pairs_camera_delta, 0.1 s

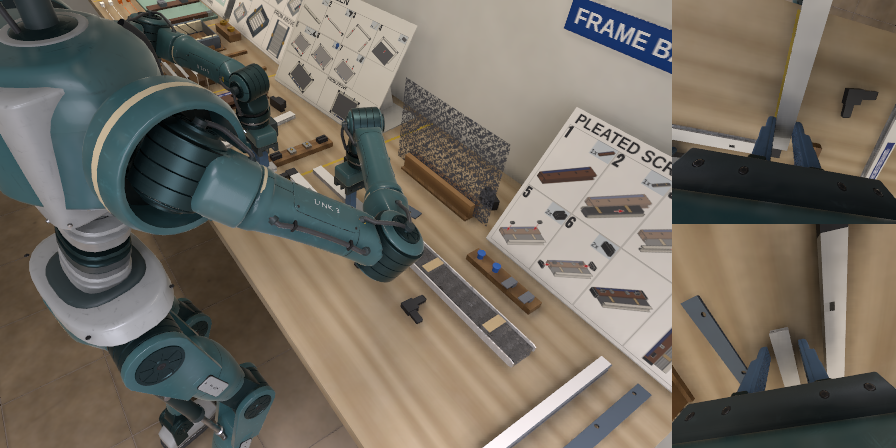R 54 -40 1052, 0 71 70, -81 41 -41, 40. L -169 -126 1083, -1 71 70, -54 -59 59, 23. Base. Camera 1577, 1 -71 -70

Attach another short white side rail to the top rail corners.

R: position x=+0 y=+3 z=+3 rotation rx=+0.1 ry=+0.0 rz=+0.0 | L: position x=+0 y=+0 z=+0 rotation rx=+0.0 ry=+0.0 rz=+0.0 grip=-23 | base forward=+0 left=+0 turn_left=+0.0
